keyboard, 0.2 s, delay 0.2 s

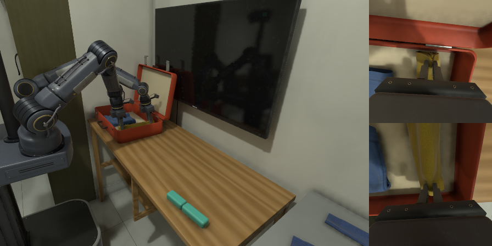R -352 519 1119, 8 99 6, 61 0 -79, 11. L -198 518 1239, 17 98 13, 61 0 -79, 11. Base. Camera 581, 2 39 92, 100 -6 0

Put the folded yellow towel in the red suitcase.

R> a5 f3 s4 x5 L> a5 f3 s4 x4
